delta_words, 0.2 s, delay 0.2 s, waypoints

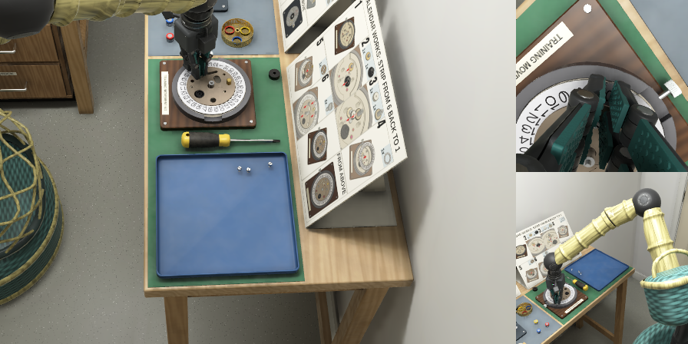R -48 1341 1106, -1 100 0, 78 1 63, 7. Camera 1396, 6 85 53, 100 -7 0

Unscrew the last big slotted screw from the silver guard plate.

R left 6 down 2 near 14 tipaway 1 ccw 50 close 7
